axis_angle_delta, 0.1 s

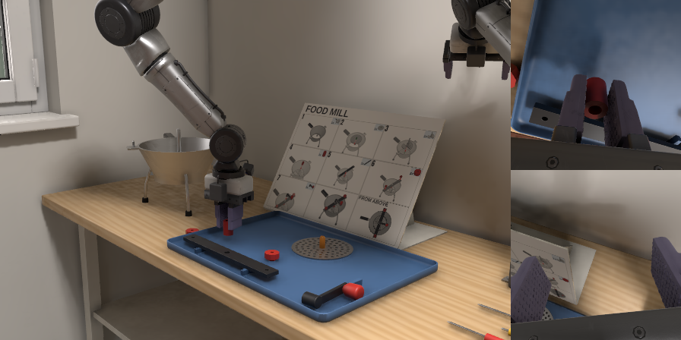R 385 -132 377, 72 -1 -70, -1 -100 0, 94. L 225 342 49, 0 0 -100, -21 -98 0, 20. Base. Camera -881 -168 447, 90 37 -23, 37 -93 0

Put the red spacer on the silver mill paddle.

right position: 0.0 0.0 0.0
left position: 0.4 0.5 3.4; rotation: -0.73 0.23 -0.64 0.1; gripper: 0.0
base: 0.0 0.0 0.0
